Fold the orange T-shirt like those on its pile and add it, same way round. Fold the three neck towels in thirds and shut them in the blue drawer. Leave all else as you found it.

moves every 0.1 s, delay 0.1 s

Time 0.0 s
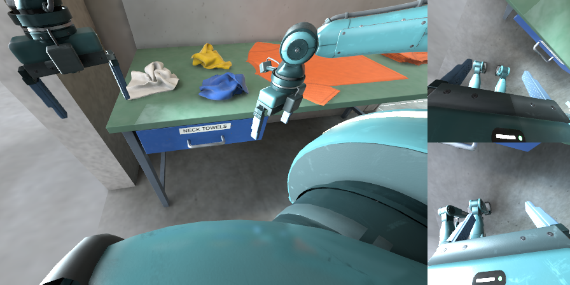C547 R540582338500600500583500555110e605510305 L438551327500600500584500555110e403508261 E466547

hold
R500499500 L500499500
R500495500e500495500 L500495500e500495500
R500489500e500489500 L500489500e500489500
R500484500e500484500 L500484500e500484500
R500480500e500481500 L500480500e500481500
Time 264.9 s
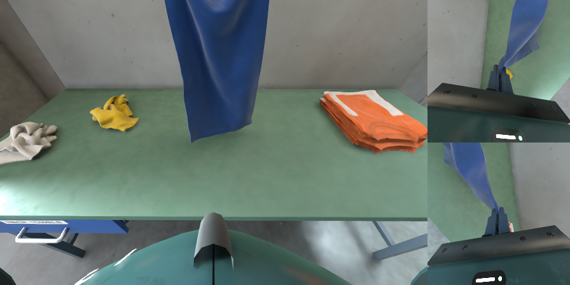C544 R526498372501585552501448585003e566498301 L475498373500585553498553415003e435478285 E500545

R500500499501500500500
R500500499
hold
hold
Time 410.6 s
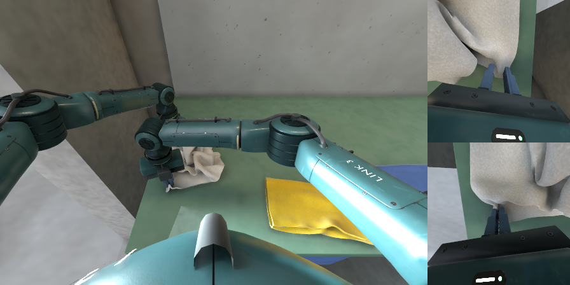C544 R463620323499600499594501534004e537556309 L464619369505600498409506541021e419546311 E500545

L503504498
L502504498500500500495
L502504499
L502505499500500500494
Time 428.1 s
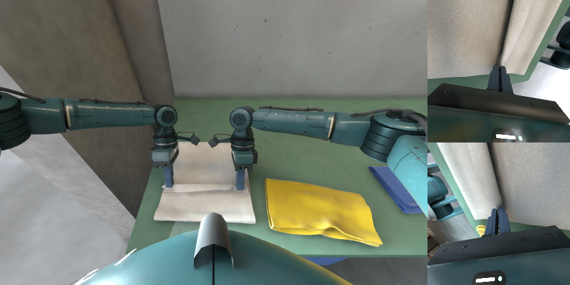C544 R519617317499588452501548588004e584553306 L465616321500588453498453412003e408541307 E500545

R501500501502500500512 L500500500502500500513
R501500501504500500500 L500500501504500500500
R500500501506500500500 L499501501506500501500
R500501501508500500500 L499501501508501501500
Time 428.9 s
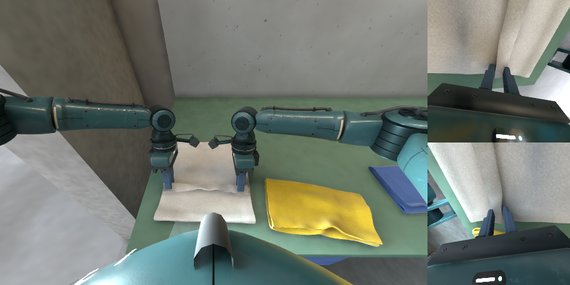C544 R520617318499595468502532595020e588550305 L465617322499595469498469405020e404538305 E500545

R500501504509500500500 L500501504509500500500
R500501505509500500504 L500501505509500500504
R500501508509500500500 L500501507509500500500
R500501510509500500500 L500501509509500500500e499493499
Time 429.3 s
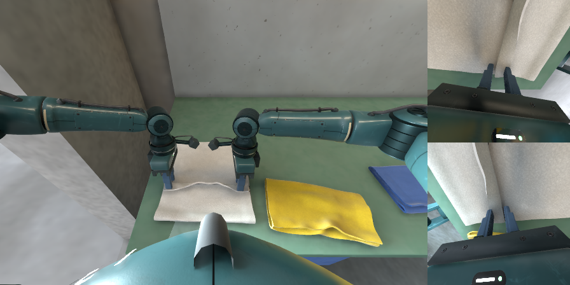C544 R520618320500598482502518598024e589549305 L465617324499598481498481402024e402537304 E500545

R500500510509500499500e502494500 L500501511509500500500
R500500511508500500500e499493501 L501500511508500500500
R500500512506500500500e501496500 L501500512506500499500
R501501513504500500500 L500500513504500500500
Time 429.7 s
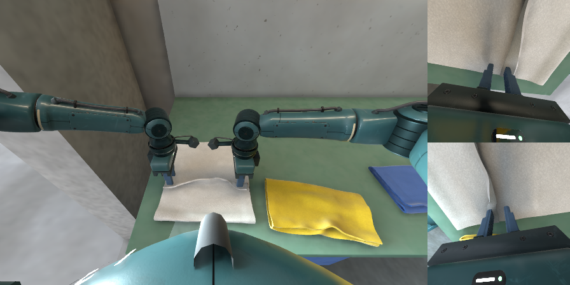C544 R520618324500600494502506600024e590547305 L465618328499600494498494400024e402535304 E500545

R500500513503500500500 L500500513503500500500
R500500513503500500506 L500500513503500500506
R500500513 L500500513502500500500
R500499513502500500500 L500499513502500500500
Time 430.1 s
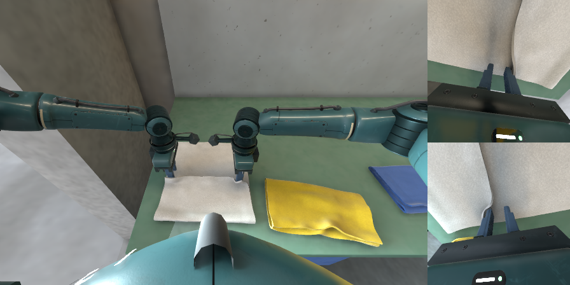C544 R520618330500600499502501600030e589547305 L465618334499600499498499400030e403535304 E500545

R500498512 L501498513
R501496513 L501496513
R501494518 L501495518
R501494523500500500505 L501495523500500500505
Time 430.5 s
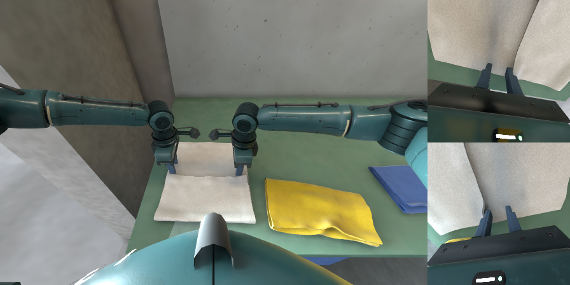C544 R520617336500600500502500600030e587546306 L466616340500600500499500400030e405535306 E500545

R502495526 L502495526
R502497526 L502497527
R502498526 L502499526
R502500526e487498505 L502500526
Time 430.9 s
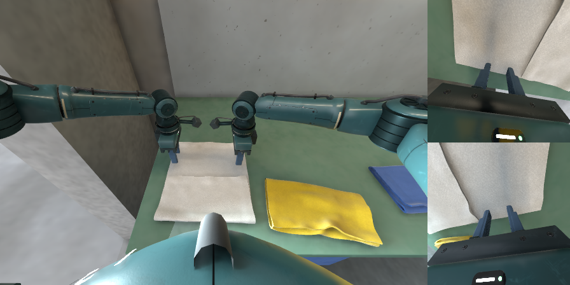C544 R521615347500600500502500600035e583546308 L467615351500600499498499400035e411537308 E500545

R502500526 L502500527
R502500526 L503501526
R501501522 L503501522e518501507
R501502519 L502501519
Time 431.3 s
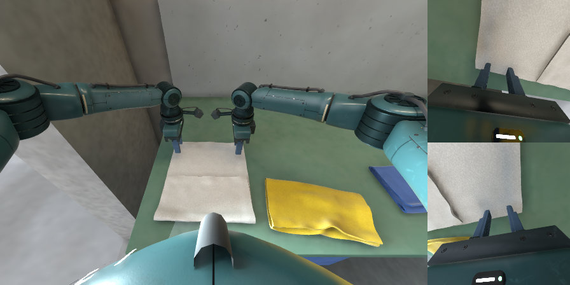C544 R522615358500600500502500600035e576546310 L468615362500600499498499400035e419538311 E500545

R501501514 L501501515
R500501509 L500502510
R500500505 L500501505
hold
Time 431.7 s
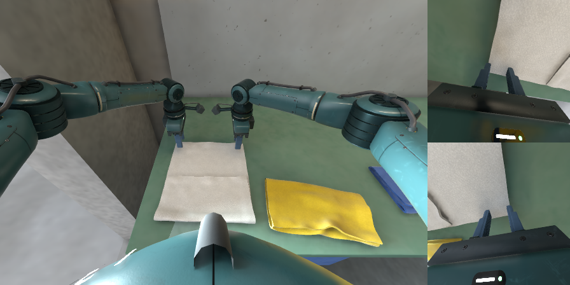C544 R522616364500600500502500600035e573547310 L468615368500600500498500400035e423540312 E500545

hold
R500504500 L501503500
R500508501 L502507500
R499509501 L502510499
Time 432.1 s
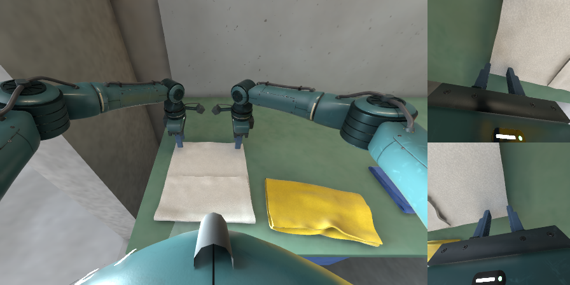C544 R522617364500600500502500600035e573548310 L469617368500600500498500400035e423541312 E500545

R500508500 L502509499
R500507500 L501507499
R500506500 L501505500
L500503500
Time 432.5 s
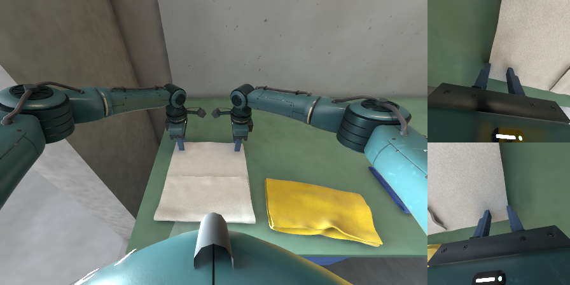C544 R522620364500600500502500600035e572549310 L470620368500600500498500400035e424542312 E500545

L500501500
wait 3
R500502500 L500502500
R500503500 L500503500
R500504500 L500504500
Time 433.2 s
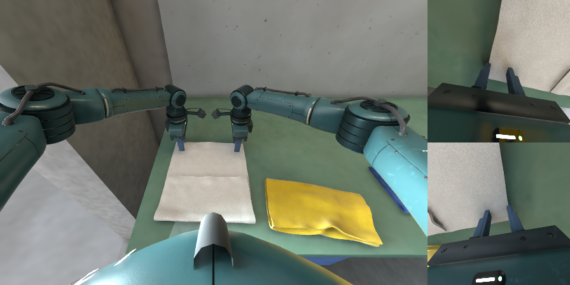C544 R522621364500600500502500600035e572550310 L470620368500600500498500400035e424543312 E500545

R500504500
R500504500
hold
L500504500
R500504499500500500495 L500504499500501500494
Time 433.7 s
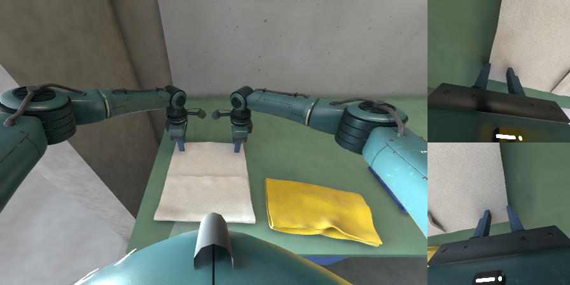C544 R522622365500600500502500600035e572550311 L470621368500600500498500400035e424543313 E500545

L500504498
R500504498499500500492 L500504498500500500494
R501504497 L500504497
R501504497500500500496 L500504497500500500495
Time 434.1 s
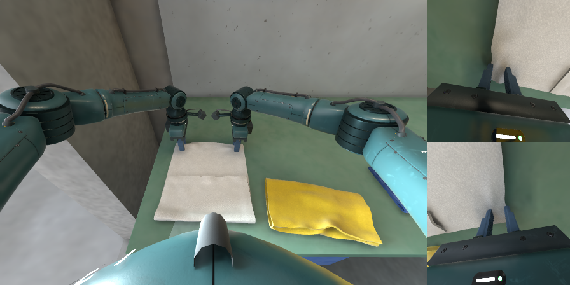C544 R522622364500600500502500600025e572550310 L470621367500600501498501400025e423543312 E500545

R500504496 L500504496
R500504497500500500495 L499504497500500500496
R500504497 L499504496
R501504497499500500494 L499504496499500500494
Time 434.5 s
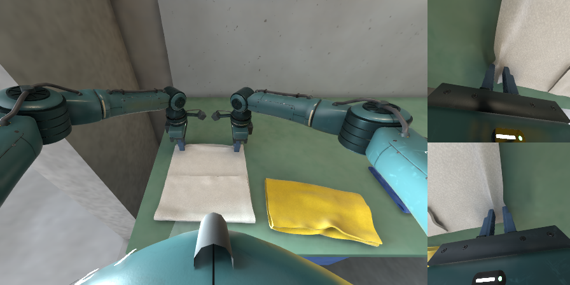C544 R522622363500600501502499600017e573550310 L470621366500600501498501400017e422543312 E500545

R501504496
R500504495499500500494 L500504497500500500494
R500504494499500500494 L500504494500500501494
L499504495
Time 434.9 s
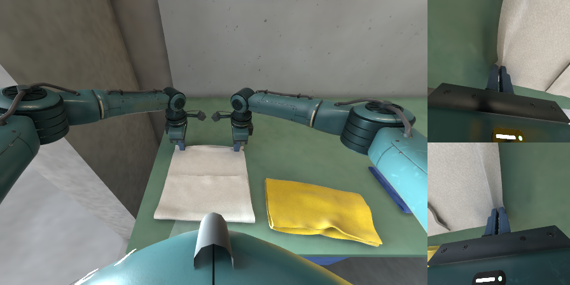C544 R522621361500600500502500600004e574550310 L470621365500600501498501400005e421543312 E500545

R501504497 L499504497499500500500
hold
hold
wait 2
R500502499500500499500 L499502498
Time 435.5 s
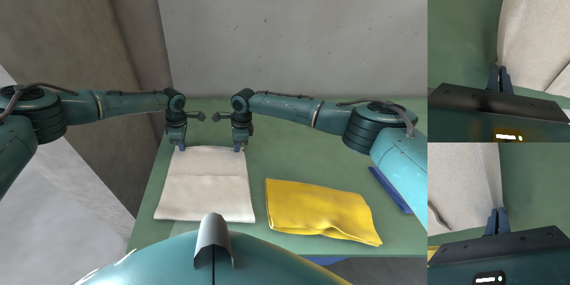C544 R522621361499600500502500600004e575550310 L470621364500600501498501400005e421542312 E500545

R500499498 L499499498
R501495497501500500500 L499495497500500501500
R501491496 L500491496501500501500
R500487494501500500500 L500487494502500500500
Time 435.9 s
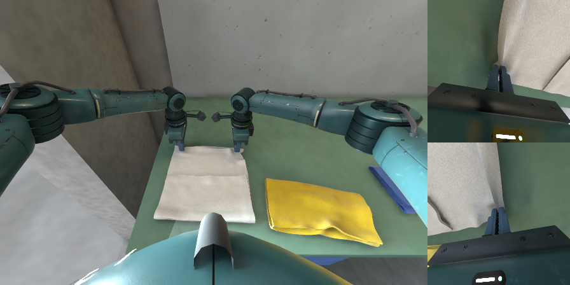C544 R522619359500600502502498600003e577549309 L470618363499600501498501400005e419541311 E500545

R500485492502500499500 L499485492
R500483489503500499500 L499483488502500500500
R500483486503500500500 L500483485503500500500
R500484484502500500500 L500484483503500500500
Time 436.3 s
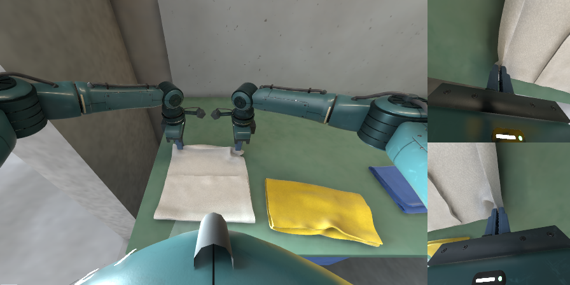C544 R522612355500600506502494600003e582545308 L469611358500600505498505400005e413536309 E500545

R499487482502500500500 L499486482502500500500e486486493
R499488481502500500500 L499488481502500500500
R500489480503500500500 L500489480503500500500
R499492479503500500500 L499492479503500500500
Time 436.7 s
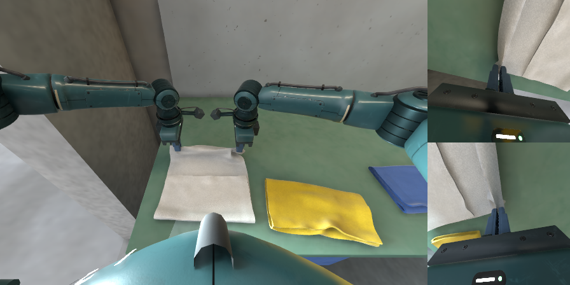C544 R521607348500600509502491600003e586543307 L469606351500600509498509400005e409532307 E500545

R499493478502500500500e510491496 L499493478502500500500
R499494478502500500500e507492497 L500494477502500500500
R499495477503500500500 L500494478503500500500
R500497477 L499496478503500500500
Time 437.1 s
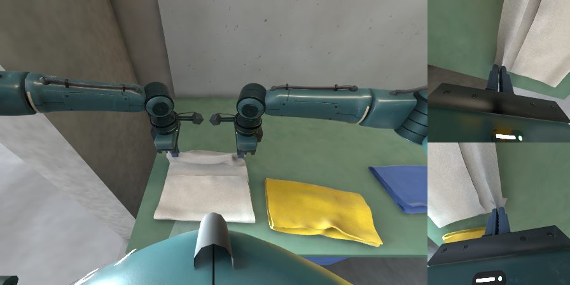C544 R521604336500599514502486599003e591539304 L469603340500599514498514401005e402528303 E500545

R500497478502500500500 L499497477502500500500e492493494
R499499478502500500500 L500499477502500500500
R500501477502500499500 L500501477
R500504476 L499503477501500500500
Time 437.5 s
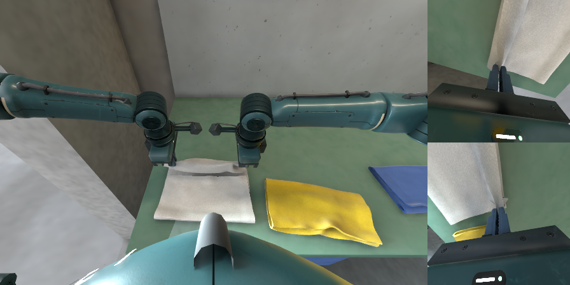C544 R521603327501598517502483598003e594539303 L468603330500599517498517401005e399526301 E500545

R499506478501500500500 L499505477
R499508478501500500500 L500507477501500501500
R500509479501500500500 L500509478
R500510479501500500500 L499510479501500500500
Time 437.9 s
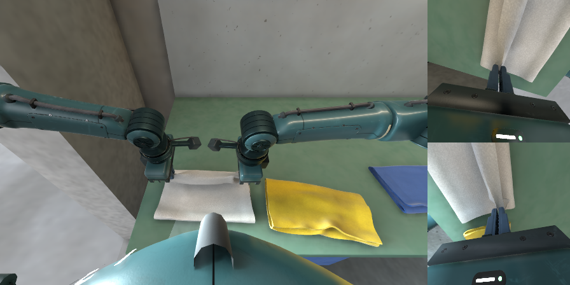C544 R520606317501598519502481598003e595541303 L468605320499598519498519402005e397528300 E500545

R499511479502500500500 L499511479502500500500e499503500
R499512480 L499512479502500500500
R500513481501499500500 L500512481
R500513483501499499500 L500512484501500500500
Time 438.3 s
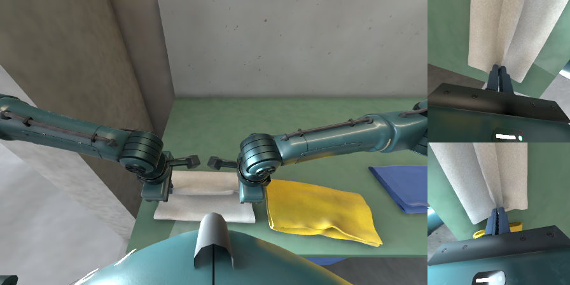C544 R520611308500598521501479598003e594545303 L468610311500598521498521402005e397530300 E500545

R499512486502500499500 L499512486
R499511489 L499511488501500500500
R500509492 L500509491
R500507494 L500507494501500500500
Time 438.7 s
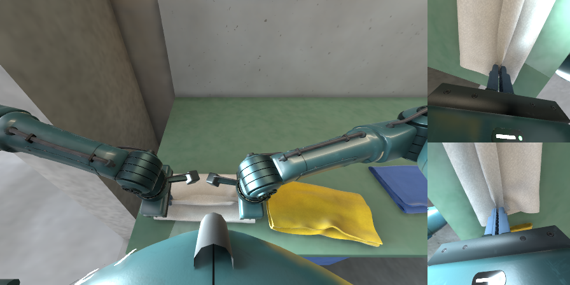C544 R520615303501597523501477597003e592548303 L467615306500597522498522403005e398533301 E500545

R500505496501500500500 L500505496
R500503498 L500503498
hold
hold
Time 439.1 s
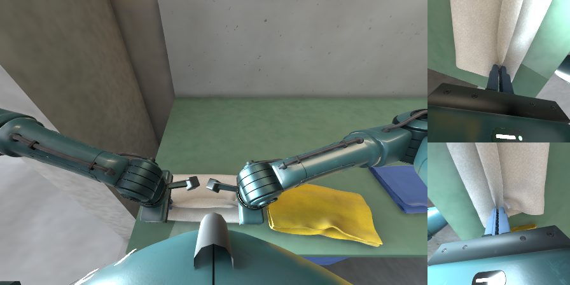C544 R520617302501597524501476597003e592550303 L467616305500597523498523403005e398535301 E500545

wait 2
R500500499498500500513 L500500499499500500511
R501500498496500501500 L499500498497500499500
R501500496494500501500 L499500496494500499500
R501500495492500500504e503497499 L499501495492500500504
